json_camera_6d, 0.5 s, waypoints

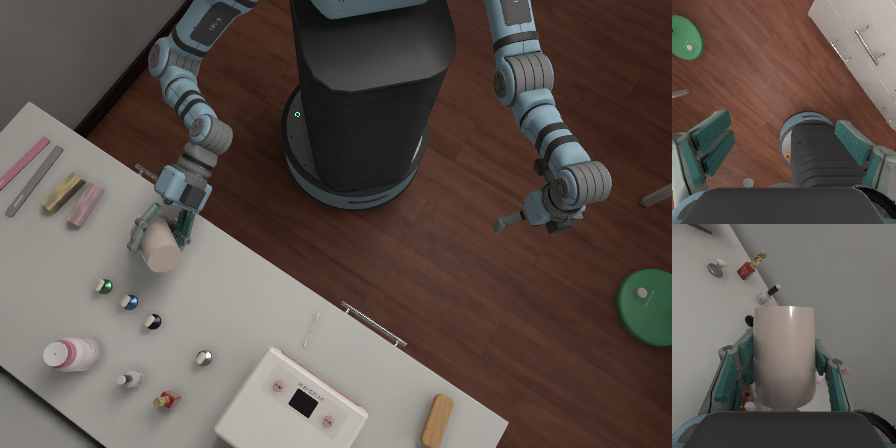R -333 43 923, -46 89 1, -57 -29 -77, 64. L 382 -3 1005, 0 26 97, -98 19 -5, 120. Camera 1007, 0 -26 -97
{"right": {"position": [-0.333, 0.043, 0.923], "rotation": [0.680, 0.353, -0.642, -0.574, -0.289, -0.766], "gripper": 0.064}, "left": {"position": [0.382, -0.003, 1.005], "rotation": [0.200, 0.947, -0.250, -0.980, 0.192, -0.054], "gripper": 0.120}}

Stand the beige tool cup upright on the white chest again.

{"right": {"position": [-0.317, 0.063, 0.916], "rotation": [0.771, 0.603, -0.205, -0.286, 0.041, -0.957], "gripper": 0.048}, "left": {"position": [0.382, -0.004, 1.005], "rotation": [0.200, 0.947, -0.250, -0.980, 0.192, -0.055], "gripper": 0.120}}
